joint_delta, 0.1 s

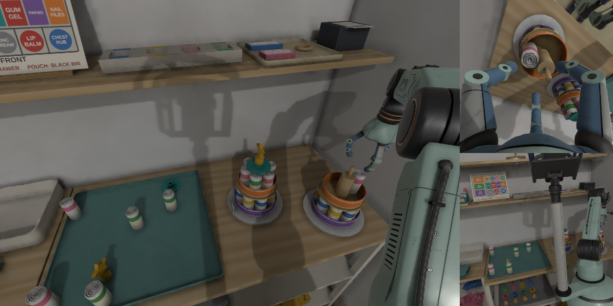R joints 50 35 66 9 77 -137, 390 -437 267, 1 7 -100, 8 99 7, 71, tips 0 -44 146, 38 22 146, -38 22 146. Torso joints 287. Base. Camera 52 178 730, 72 -29 -63, -37 -93 0

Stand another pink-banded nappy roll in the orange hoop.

R474445566499487509501t500499500i501500500m500501500
